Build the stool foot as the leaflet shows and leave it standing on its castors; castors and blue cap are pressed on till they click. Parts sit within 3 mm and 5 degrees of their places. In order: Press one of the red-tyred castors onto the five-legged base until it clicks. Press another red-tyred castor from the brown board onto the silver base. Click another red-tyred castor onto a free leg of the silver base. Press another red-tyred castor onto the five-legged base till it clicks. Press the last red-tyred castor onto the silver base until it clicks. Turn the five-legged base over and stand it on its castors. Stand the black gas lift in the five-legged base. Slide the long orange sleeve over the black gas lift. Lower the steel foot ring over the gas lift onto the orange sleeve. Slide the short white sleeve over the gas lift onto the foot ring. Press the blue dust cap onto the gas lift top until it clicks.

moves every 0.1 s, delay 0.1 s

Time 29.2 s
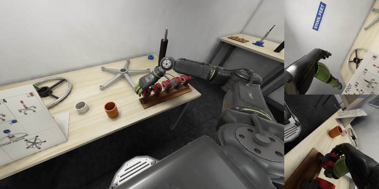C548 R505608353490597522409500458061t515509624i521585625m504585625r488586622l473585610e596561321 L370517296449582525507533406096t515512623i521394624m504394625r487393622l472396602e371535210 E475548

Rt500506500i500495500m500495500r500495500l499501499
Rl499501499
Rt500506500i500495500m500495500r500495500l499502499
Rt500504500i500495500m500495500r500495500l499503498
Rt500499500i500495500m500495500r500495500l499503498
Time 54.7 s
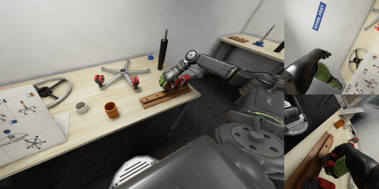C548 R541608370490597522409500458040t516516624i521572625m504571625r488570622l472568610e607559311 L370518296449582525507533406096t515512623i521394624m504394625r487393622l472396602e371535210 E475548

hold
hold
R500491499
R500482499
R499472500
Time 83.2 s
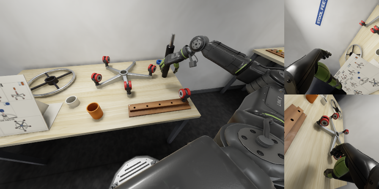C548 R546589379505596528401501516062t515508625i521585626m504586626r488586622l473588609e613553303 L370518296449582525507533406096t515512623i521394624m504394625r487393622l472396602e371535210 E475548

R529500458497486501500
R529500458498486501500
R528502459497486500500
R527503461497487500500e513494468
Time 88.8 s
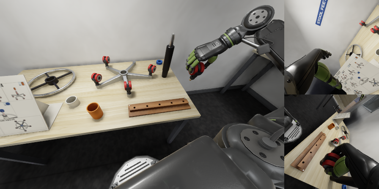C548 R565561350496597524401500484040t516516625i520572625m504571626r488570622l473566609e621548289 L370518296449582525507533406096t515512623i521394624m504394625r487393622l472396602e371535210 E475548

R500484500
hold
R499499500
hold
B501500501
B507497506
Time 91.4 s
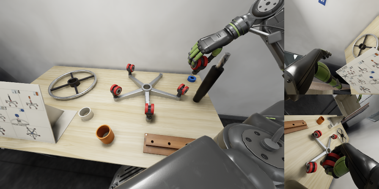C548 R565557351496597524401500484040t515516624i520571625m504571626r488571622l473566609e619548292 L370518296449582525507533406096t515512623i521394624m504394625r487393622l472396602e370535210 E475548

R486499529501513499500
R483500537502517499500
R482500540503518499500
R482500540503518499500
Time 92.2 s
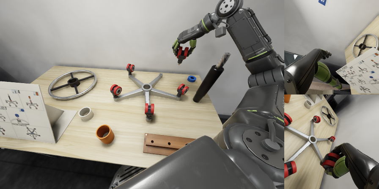C548 R552558382511596526405502532040t515516624i520571625m504571626r488571622l473566609e603551315 L370518296449582525507533406096t515512623i521394624m504394625r487393622l472396602e371535210 E475548

R483499541503518499500e473495523
R483500541503519499500
R482500540503519499500
R482500540503518499500
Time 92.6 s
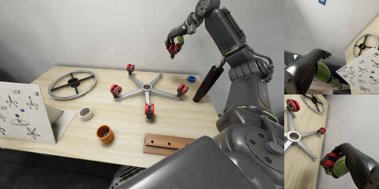C548 R544559400519595525418502557040t515516624i520571625m504571626r488571622l473566609e591549325 L370518296449582525507533406096t515512623i521394624m504394625r487393622l472396602e371535210 E475548

R484505539503517499500
R486513535503516499500
R490523524502511499500
R496531512501506500500
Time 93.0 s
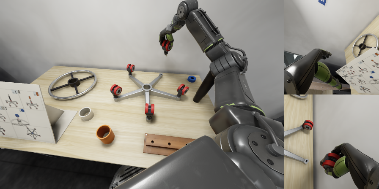C548 R538563416525594522434500575040t515516624i520572625m504571626r488571622l473566609e578549331 L370518296449582525507533406096t515512623i521394624m504394625r487393622l472396602e371535210 E475548

R500534504501503500500
R501534500e509513496
R500534499
R501534499
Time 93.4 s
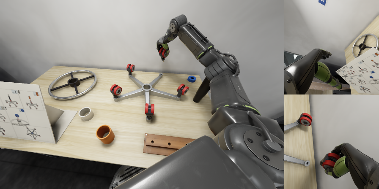C548 R537578418527594521437500578040t515516624i520571625m504571626r488571622l473566609e580555330 L370518296449582525507533406096t515512623i521394624m504394625r487393622l472396602e371535210 E475548

R500533499
R500533499
R500526499
R501518499
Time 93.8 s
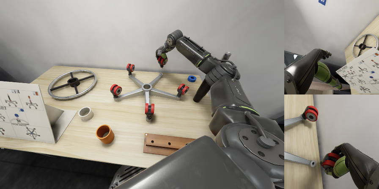C548 R537593418527594521437500578040t515516624i520571625m504571626r488571622l473566609e582561329 L370518296449582525507533406096t515512623i521394624m504394625r487393622l472396602e371535210 E475548

R500508499
hold
hold
hold
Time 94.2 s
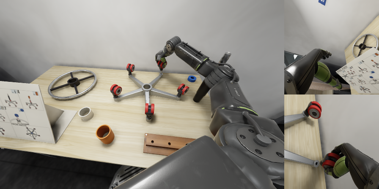C548 R537597418526594521437500578040t515516624i520571625m504571626r488571622l473566609e582562329 L370518296449582525507533406096t515512623i521394624m504394625r487393622l472396602e371535210 E475548

hold
hold
R501497498
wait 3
R498505498
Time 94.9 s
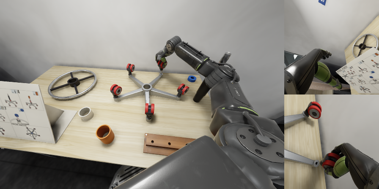C548 R537597418526594521437500578040t515516624i520571625m504571626r488571622l473566609e583562328 L370518296449582525507533406096t515512623i521394624m504394625r487393622l472396602e371535210 E475548

R497511496
R497512496
R499509498
R500507500
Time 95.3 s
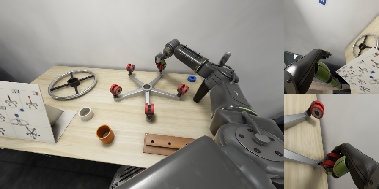C548 R536601417526594521437500578040t515516624i520571625m504571626r488571622l473566609e583564328 L370518296449582525507533406096t515512623i521394624m504394625r487393622l472396602e371535210 E475548

R503506501
R506503503
R508501505
R508501505
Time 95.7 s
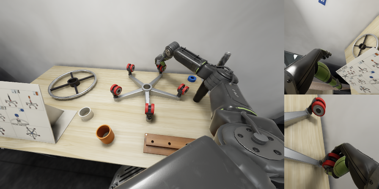C548 R538604418527594521437500578040t515516624i520571625m504571626r488571622l473566609e583565328 L370518296449582525507533406096t515512623i521394624m504394625r487393622l472396602e371535210 E475548

R509503505
R508504505
R508505505
R505506503
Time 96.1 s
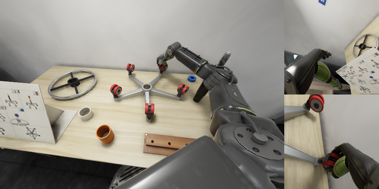C548 R541606421526594521437500578040t515516624i520571625m504571626r488571622l473566609e582565328 L370518296449582525507533406096t515512623i521394624m504394625r487393622l472396602e371535210 E475548

R502506500
R500504499
hold
hold
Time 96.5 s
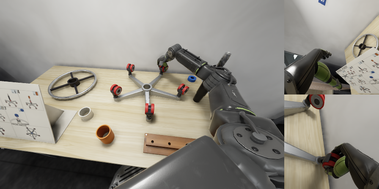C548 R542608422526594522437500578040t514516624i520571625m504571626r487571622l473566609e582566328 L370518296449582525507533406096t515512623i521394624m504394625r487393622l472396602e371535210 E475548

hold
R501502498t502544484i500476493m501486495r501493498
R501504498t503546483i500475492m501485495
R502509497t503546482
R502513496
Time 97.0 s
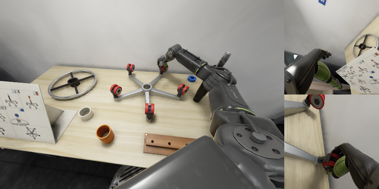C548 R542608422526594522437499578040t513516624i521571625m504571626r488571622l473566609e583566328 L370518296449582525507533406096t515512623i521394624m504394625r487393622l472396602e371535210 E475548

R502517495499499499500t504546482
R502520495t507546482i499474491r500494499
R503520496
R503520496
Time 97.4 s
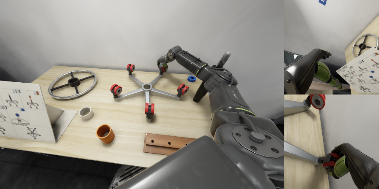C548 R543609422525593525436497577040t512517624i520571625m504572626r487573622l472566609e584567328 L370518296449582525507533406096t515512623i521394624m504394625r487393622l472396602e371535211 E475548

hold
hold
R503515498
R502509499
R501503500e497495503
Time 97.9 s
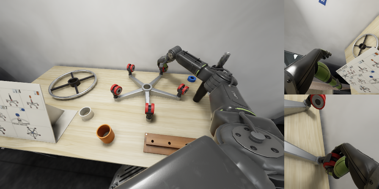C548 R543608422526594524436498577040t513517624i520572625m504572626r487573622l472566609e583567328 L370518296449582525507533406096t515512623i521394624m504394625r487393622l472396602e371535211 E475548

R500497500
R500493500
R499490500
R499490499
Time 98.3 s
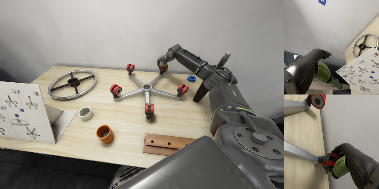C548 R543608421527594521436501577040t516516624i520572625m504571626r487571622l473566609e583565328 L370518296449582525507533406096t515512623i521394624m504394625r487393622l472396602e371535210 E475548

Rt502547482m500486495r500494499
hold
R499492499
hold
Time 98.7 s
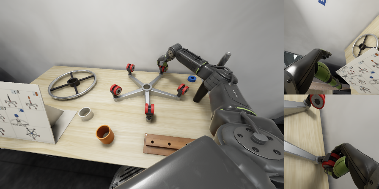C548 R542607421527594521436501577040t517516624i520572625m504571626r487570622l473566609e583565327 L371518296449582525507533406096t515512623i521394624m504394625r487393622l472396602e371535209 E475548

Rt500546483i500475492m501487495
R499496499t499523495i500488497m501494498r500497499
R499499499t500499500i499500500m499500500r500501500
R499500499t500498500i499502500m499502500r500502500l500503500
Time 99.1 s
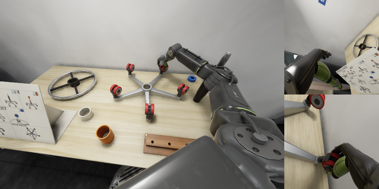C548 R542608421527594522436500577041t517516624i521572625m504571626r487570622l473566609e583565327 L371518296449582525507533406096t515512623i521394624m504394625r487393622l472396602e371535209 E475548

R499497498t500496500i500504500m500504500r500504500l500505500
R500487498t499492499i500512500m500512500r500512500l500518500
R501472498t499490500i501513500m501513500r500513500l500517501
R500461499t499495500i500508500r500511499l501512500
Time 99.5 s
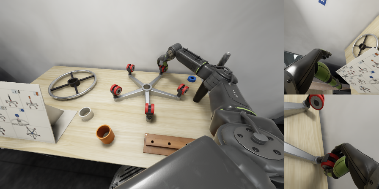C548 R542603422526594522436500577056t517509624i520580626m503579626r487579622l472578610e583563328 L370518296449582525507533406096t515512623i521394624m504394625r487393622l472396602e371535210 E475548

R500457499t499500500m500503499r500505499l501504500
R500468499t499503500l500503499
R501485498
R501497499i501500500
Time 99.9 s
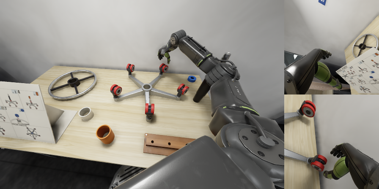C548 R542589422526594522436500577063t515507624i520585626m504585625r487586621l473587609e582559330 L370518296449582525507533406096t515512623i521394624m504394625r487393622l472396602e371535210 E475548

Rt500501500
hold
hold
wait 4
R500495499e500494500 L500495499e500495500
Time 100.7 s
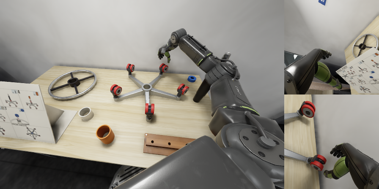C548 R542589422527594522436500577062t515508624i521585626m504585625r487586621l472588609e582559329 L370518296449582525507533406096t515512623i521394624m504394625r487393622l472396602e371535210 E475548

R500488499e500486500 L500487499e500488500
R500479499e500480500 L500480499e500481500
R500475499e499477501 L501475499e500477501
R500470499e499475501 L501471499e501475503
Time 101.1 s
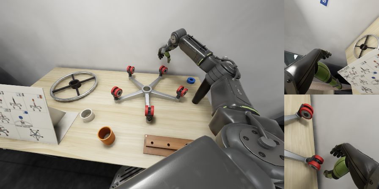C548 R542588422527594522436500577062t515508624i521585626m504585625r487586621l472588609e582558329 L370518296449582525507533406096t515512623i521394624m504394625r487393622l472396602e371535210 E475548

R500475499e499479501 L500475499e501479503
R501483499e499484500 L500483498e500484501
R501482499e499483500 L500482498e499483499
R500477499e499479500 L500478499e500478500
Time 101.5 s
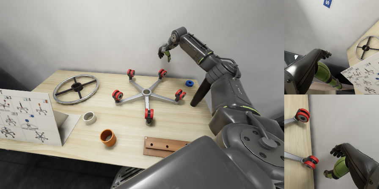C548 R542587422527594522436500577062t515508624i521585626m503585625r487586621l472588609e582558329 L370516296449582525507533406096t515512623i521394624m504394625r487393622l472396602e371534211 E475548

R500476498e499477500 L500477499e500477500
R500477498e499477500 L501477499e500478500
R501480499e500478500 L500480498e500479498
R500486499e500482500 L500486499e500484497
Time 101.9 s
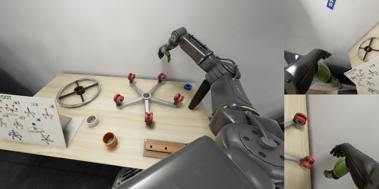C548 R542588421527594522436500577062t515508624i521585626m503585625r487586621l472588609e582558329 L370517296449582525507533406096t515512623i521394624m504394625r487393622l472396602e371535210 E475548

R500493499
hold
hold
hold
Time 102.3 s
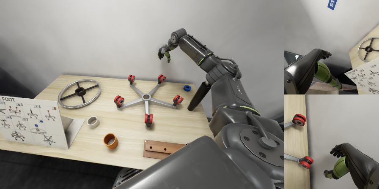C548 R542588421527594522436500577062t515508624i521585626m503585625r487586621l472588609e582558329 L370518296449582525507533406096t515512623i521394624m504394625r487393622l472396602e371535210 E475548

hold
B500500499
B500499491
B501498476
L501498499 B503497459
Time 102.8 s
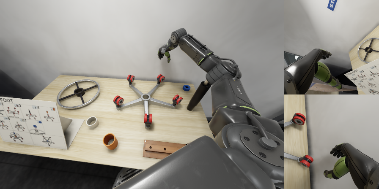C548 R542588421527594522436500577062t515508624i521585626m503585625r487586621l472588609e582558330 L370518296449582525507533406096t515512623i521394624m504394625r487393622l472396602e371535210 E475548

B504496446
B504495438
B504494433
B504495433
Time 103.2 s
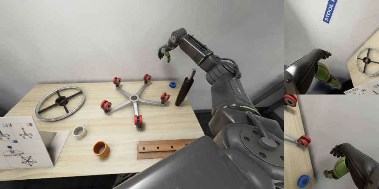C548 R542588421527594522436500577062t515508624i521585626m503585625r487586621l472588609e582558329 L370518296449582525507533406096t515512623i521394624m504394625r487393622l472396602e371535210 E475548

B503495438
B503496448
B502497461
B501498477
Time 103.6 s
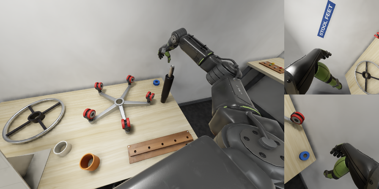C548 R542588421526594522436500577062t515508624i521585626m503585625r487586621l472588609e582558329 L370517296449582525507533406096t515512623i521394624m504394625r487393622l472396602e371535210 E475548

hold
hold
hold
R500499499500501500500
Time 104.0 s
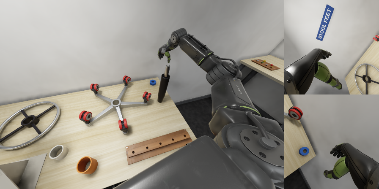C548 R542588421527594522436500577062t515508624i521585626m503585625r487586621l472588609e582558329 L370517296449582525507533406096t515512623i521394624m504394625r487393622l472396602e371535210 E475548

hold
hold
L501499499
hold
hold
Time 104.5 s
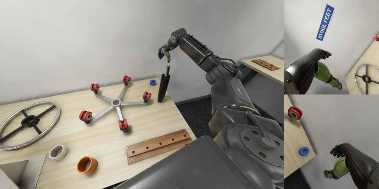C548 R542589421527594522437500577062t515508624i521585626m503585625r487586621l472588609e582558329 L370517296449582525507533406096t515512623i521394624m504394625r487393622l472396602e371535210 E475548

R498487496499500502500t500503500i500499500r500498500l500498500 L508507504499500499500t500491501i500509501m500509500r500510500l500507504
R496473493498501504500t500511500i499495500m501497500 L517517509499500498500t500489501i500512501m500512500r500512500l500509505
R494459490497501506500t500506500i500498500m501499500 L525526515498500496500t500487501i500514501m500512500r500512500l501509504
R493451488496501508500t500513499i500493500m500495500 L530532518498500495500t500488500i500511500m500512500r500512500l501510504
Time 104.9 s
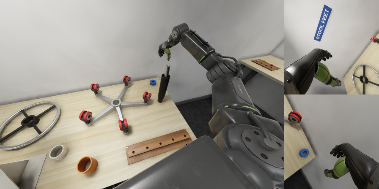C548 R541579419522596519437499578053t515515624i521582626m504583625r487584621l472586609e582554330 L377524300452584524508531405080t515501624i521407626m504405625r488405622l472404607e371535213 E475548

R492447486496502509500t500495500i500501500m500500501 L534535520497501495500t500489500i500510500m500512500r500511500l500508503
R491450484495502510500m500501500 L534534520497501495500t500488500i500505500m500503500r500506500
R489457481493502513500m500502500 L534535520498501495500t500496500i500503500m500503500r500503500l500504500
R487467478492503515500 L534535520498500495500t500487499i500506499m500504499r500502500e503503525
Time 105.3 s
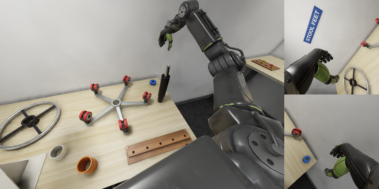C548 R536558412506599511440495580057t515511624i521583626m504583625r487584621l472586609e579547331 L392540309459589521509527404059t515488624i521415626m504413625r488414622l472413610e371538223 E475548

R486479477492503516500 L533534520497500495500t501475496i500514499m500510499e505502528
R486487476492503517500 L534534520497501495500t500503500i500499500m500502500e506505530
R486494477492503517500 L534535520498501495500m500498501e507510531
R486497477492503516500e514508493 L533534520498501495500e509509531
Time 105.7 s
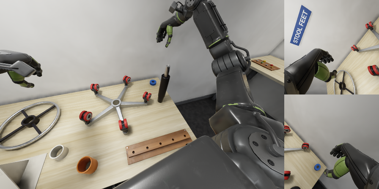C548 R529552402482598499445491583058t515510624i521583626m504583625r487584621l472586609e583548329 L407556319465592517510522403049t515483624i521419625m504418625r488416622l472414609e374540235 E475548

R486499476491502516500 L533535520498501495500i500498500
R486499476491502517500 L533534520498500495500
R486500477492503517500 L533535520498500495500
R486500477492503516500 L533535520497501495500
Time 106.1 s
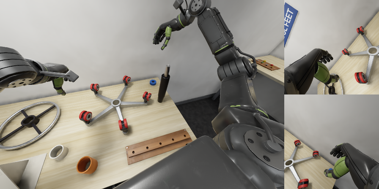C548 R522552392458590488451489587058t515510624i521583626m504583625r487584621l472586609e590553325 L422572328473595514511518402058t515490624i521417625m504417626r488416622l472414609e379545249 E475548

R485500476492502517500 L533534520497501495500
R485500476492502517500 L533534520498501495500
R485500476491503517500e509507494 L533535520498500494500e520516527
R485501475491503516500e517509485 L532535520498500494500
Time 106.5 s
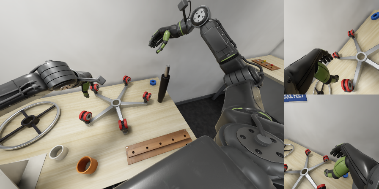C548 R515552381437575479457489590058t515510624i521583626m504583625r487584621l472586609e597559319 L437588337480598509512512401058t515490624i521417625m504417626r488416622l472414609e387553262 E475548

R485501475492503517500e519506483 L532534520498501495500
R485502475492502517500e517504484 L533535520498501495500
R485500476492502516500e515502485 L533533520499500495500
R484502476492503516500e514502485 L533534520498500495500
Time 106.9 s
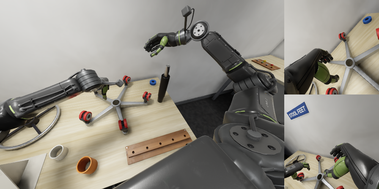C548 R507551371420554474464491593058t515510624i521583626m504583625r487584621l472586609e605560312 L451603346488599506512507401058t515490624i521417625m504417626r488416622l472414609e398561272 E475548

R484501475492503517500 L532535521498501495500
R484500475492502517500 L532534521498501495500
R483500474492502517500 L533534520498501495500e534518515
R483499474492503516500 L532532520499501495500e534515513
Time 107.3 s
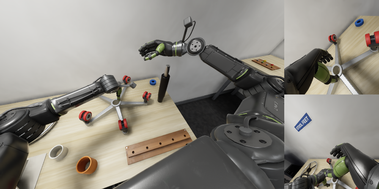C548 R499552359407526472470495595058t515510624i521583626m504583625r487584621l472586609e610560306 L468621357496600501511502401058t515490624i521417625m504417626r488416622l472414609e412570280 E475548

R482497474492503516500 L526527516499500496500
R481495474492503516500 L518519511499500497500
R485494479494502512500 L508509505
R489494484497501508500 L502502501501500499500
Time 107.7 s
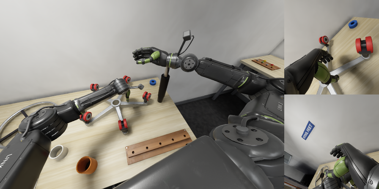C548 R493550351404506474474499597058t515510624i521583626m504583625r487584621l472586609e611558304 L475628361500600499511499401058t515490624i521417625m504416626r488416622l472414609e422574283 E475548

R492495488498501505500
R495496492498500503500 L499498499
R497498496
hold
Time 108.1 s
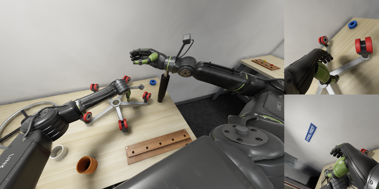C548 R491548348403500474474500597058t515510624i521583626m504583625r487584621l472586609e611559304 L475628361500600500511500401058t515490624i521417625m504416626r488416622l472414609e422574283 E475548

hold
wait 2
R498499498 L499498498
R498499497 L499497498
R498499497
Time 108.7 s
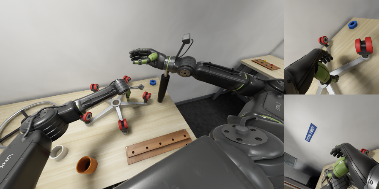C548 R491548348403500474474500597058t515510624i521583626m504583625r487584621l472586609e611560304 L475628361500600500511500401058t515490624i521417625m504416626r488416622l472414609e422574282 E475548

hold
hold
L503512498t500495500i500504500m500505500r500505500l500505500
L506525498t500488499i500506500m500503499
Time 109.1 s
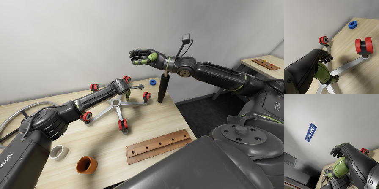C548 R491548348403500474474500597058t515510624i521583626m504583625r487584621l472586609e611560304 L475630361500600500511500401056t515489624i521418625m504417626r488417622l472415609e422575282 E475548

L506528498500501500500t500496500i500504500m500504500
L504524499t501486498i500507499m500505499r500501500
L501522499t500503500i500499500m500501500
L500521499e506508498
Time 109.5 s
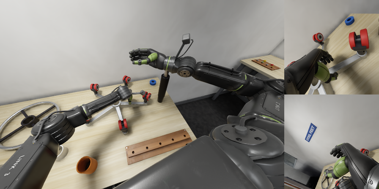C548 R491548348403500474474500597058t515510624i521583626m504583625r487584621l472586609e611560304 L477642361500600500510500401039t516477623i521424625m504423625r488421622l472419609e426581281 E475548

L500520499e507507499
L500518499i500499500e507508498
L499511498
hold
